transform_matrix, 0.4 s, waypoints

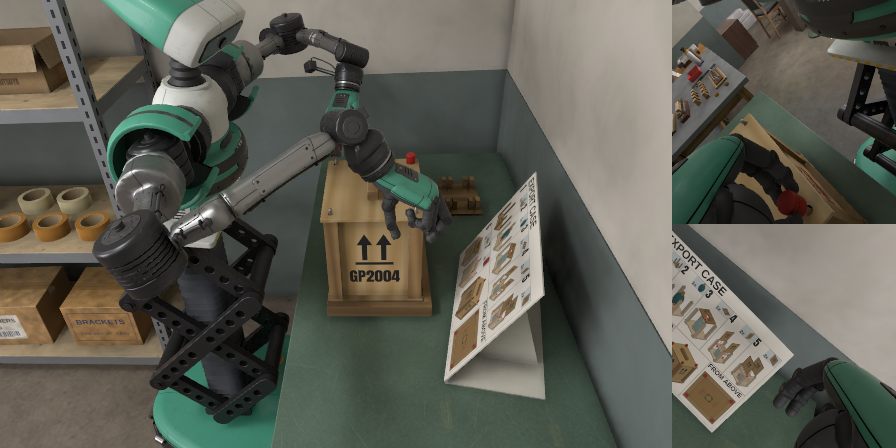R 486 -335 375, 0 0 -100, 100 0 0, 40, tips 15 19 124, 24 74 125, 6 74 125, -10 40 66, -21 40 59. L 326 111 301, 0 0 -100, 25 97 0, 14, tips 15 -31 124, 24 -62 125, 6 -58 125, -10 -43 56, -22 -42 51. Base. Camera 442 -1067 899, -9 82 -57, 100 7 -6
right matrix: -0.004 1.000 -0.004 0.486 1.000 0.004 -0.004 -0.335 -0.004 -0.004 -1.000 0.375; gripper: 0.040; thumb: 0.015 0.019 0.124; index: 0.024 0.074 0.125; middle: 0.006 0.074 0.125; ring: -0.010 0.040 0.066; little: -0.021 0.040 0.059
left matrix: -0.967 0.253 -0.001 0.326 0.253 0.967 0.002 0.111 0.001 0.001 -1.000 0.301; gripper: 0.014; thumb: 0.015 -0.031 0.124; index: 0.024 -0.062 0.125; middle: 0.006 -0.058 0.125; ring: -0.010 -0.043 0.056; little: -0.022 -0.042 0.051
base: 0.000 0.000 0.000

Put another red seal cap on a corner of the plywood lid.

right matrix: -0.004 1.000 -0.004 0.486 1.000 0.004 -0.004 -0.334 -0.004 -0.004 -1.000 0.375; thumb: 0.015 0.020 0.124
left matrix: -0.967 0.253 -0.001 0.325 0.253 0.967 0.001 0.111 0.001 0.001 -1.000 0.291; gripper: 0.000; thumb: 0.016 -0.042 0.121; index: 0.023 -0.056 0.123; middle: 0.006 -0.053 0.123; ring: -0.011 -0.044 0.055
